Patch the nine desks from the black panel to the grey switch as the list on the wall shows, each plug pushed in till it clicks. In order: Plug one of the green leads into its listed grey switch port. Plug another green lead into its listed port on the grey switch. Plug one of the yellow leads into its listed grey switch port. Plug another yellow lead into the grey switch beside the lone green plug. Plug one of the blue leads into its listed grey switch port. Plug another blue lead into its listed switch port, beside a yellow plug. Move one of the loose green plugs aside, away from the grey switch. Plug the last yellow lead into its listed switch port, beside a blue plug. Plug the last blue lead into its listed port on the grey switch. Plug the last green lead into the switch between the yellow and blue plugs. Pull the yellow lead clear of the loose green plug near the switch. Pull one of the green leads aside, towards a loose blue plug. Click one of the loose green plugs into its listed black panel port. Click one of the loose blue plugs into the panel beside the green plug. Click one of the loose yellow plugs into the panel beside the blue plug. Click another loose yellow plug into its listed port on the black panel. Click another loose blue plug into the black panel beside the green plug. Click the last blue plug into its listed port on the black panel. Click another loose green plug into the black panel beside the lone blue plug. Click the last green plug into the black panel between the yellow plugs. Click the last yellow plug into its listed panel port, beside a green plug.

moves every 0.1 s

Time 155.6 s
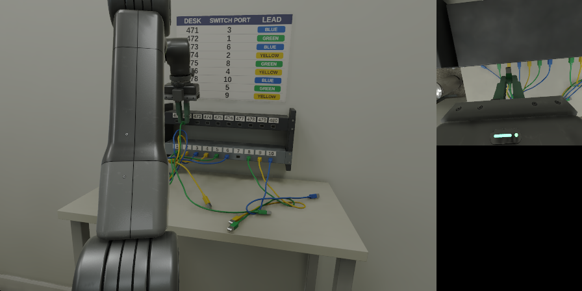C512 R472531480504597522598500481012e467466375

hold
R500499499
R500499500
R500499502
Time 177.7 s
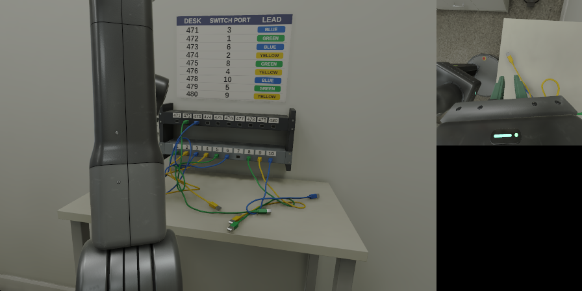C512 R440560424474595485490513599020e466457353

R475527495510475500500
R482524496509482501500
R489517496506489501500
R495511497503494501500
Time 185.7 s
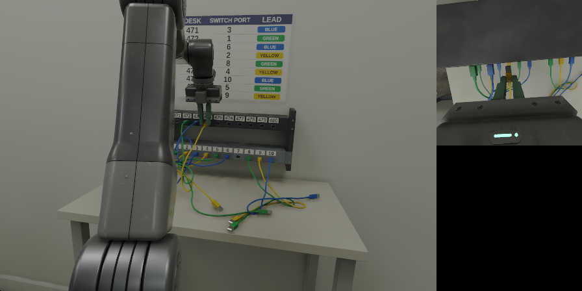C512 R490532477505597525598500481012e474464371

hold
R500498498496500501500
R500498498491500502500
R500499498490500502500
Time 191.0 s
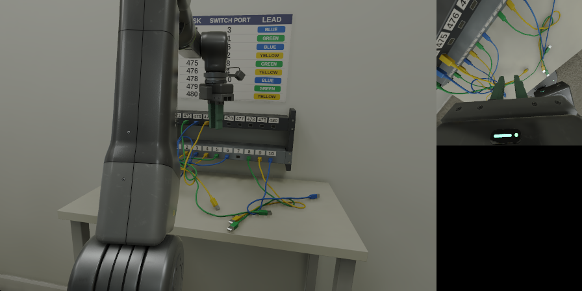C512 R500532449503600502558500419020e477459359

R506511483499520501500
R507517479499526501500
R507523473499533502500
R504527473500536503500
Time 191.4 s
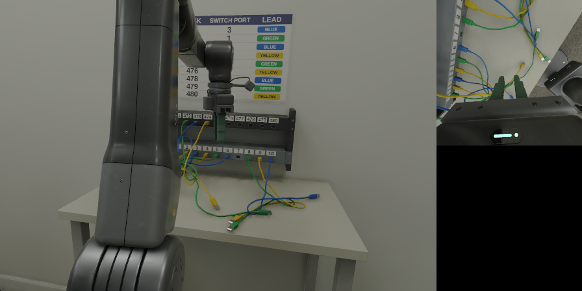C512 R503539440501600500521500402020e478457354

R501529477500537503500
R497532481500537503500
R494534485501536503500
R494535487501532503500
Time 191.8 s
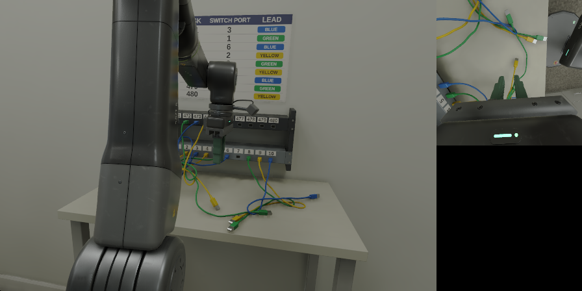C512 R502554432496600502466500406020e478456350

R495534488501527502500
R498531490501521501500
R499526493501514501500
R500519495500508501500
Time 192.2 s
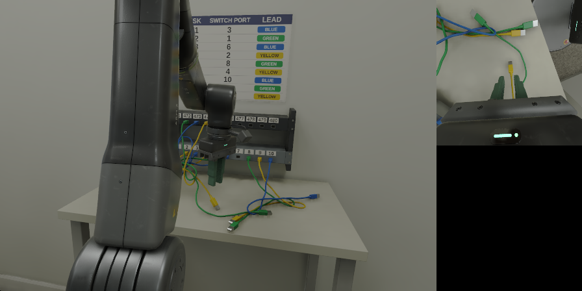C512 R500568427495600504437500422020e478457353

R501511497500504500500
R500505498
hold
hold
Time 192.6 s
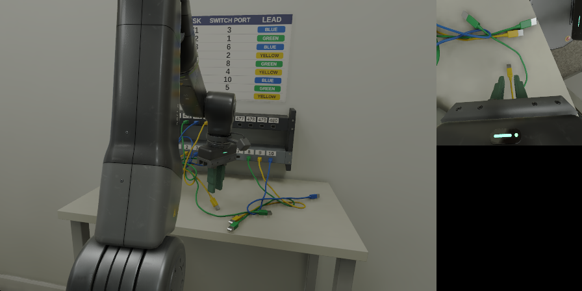C512 R500571427495600504435500424020e479457354

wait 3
R501499500
hold
R500500500
hold
hold
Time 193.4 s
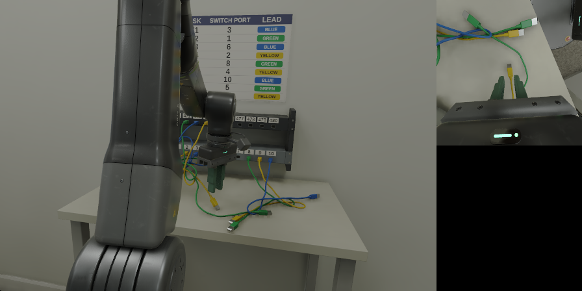C512 R500571427495600504435500424020e479457354

R499501500504500504500
R498503500507499509500
R499505499512497515500
R498507499516496520500
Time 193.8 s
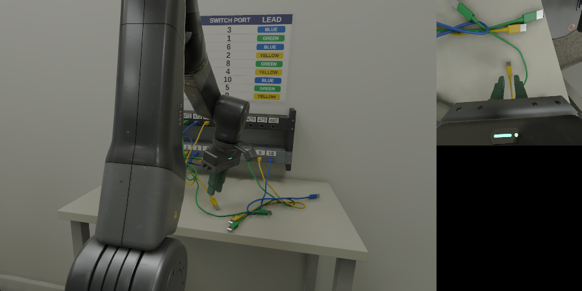C512 R500573427478596518437500422020e481457353

R498507500517497521500
R499508501515497519500
R499511501510497513500
R498513501505499507500
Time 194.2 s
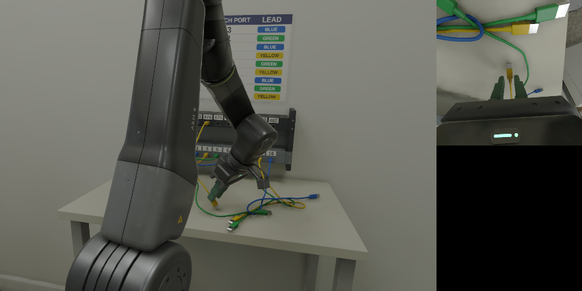C512 R499577428456583534440500420020e488459356

R498511500
R499508499500500500480
hold
R500501499
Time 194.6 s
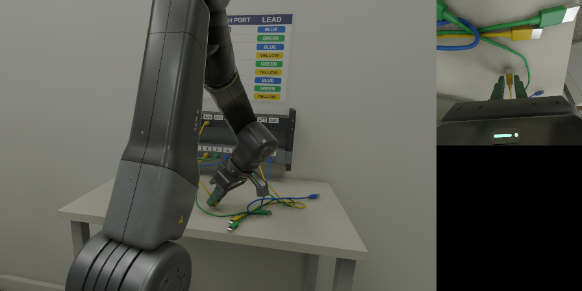C512 R499581428455582534440500420020e490460359

hold
hold
hold
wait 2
R499496500500499500500
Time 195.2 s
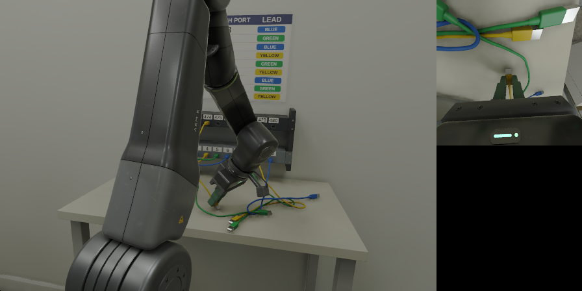C512 R499581428455582534440500420012e490460359

R500491501499497499500
R500484502498493496500
R500478503497489494500
R501472506495482491500
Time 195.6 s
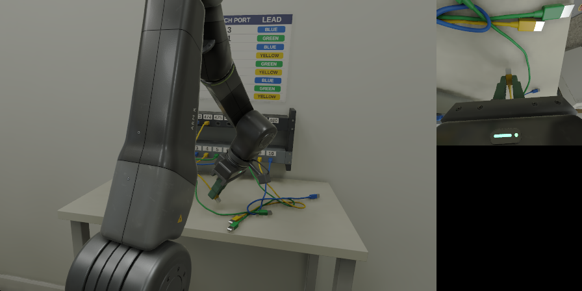C512 R499574429456586527448500414012e488459356

R503469509495476488500
R504469512496471486500
R504469513497467484500
R505469514498466483500
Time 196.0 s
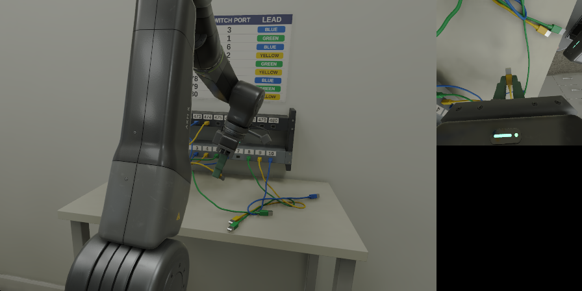C512 R501560434469595504489501401012e484459358

R506469515501466483500
R506470517503466485500
R506471518505466486500
R505473519506465487500
